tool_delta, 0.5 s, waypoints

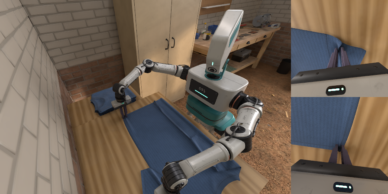R -195 728 677, 0 100 0, -85 0 -53, 13. L 69 729 168, 0 100 0, -85 0 -53, 13. Base. Camera 743, -3 63 78, 100 5 0

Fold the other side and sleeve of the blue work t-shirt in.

R500494502500500500489 L500493502500500500488 B500500500
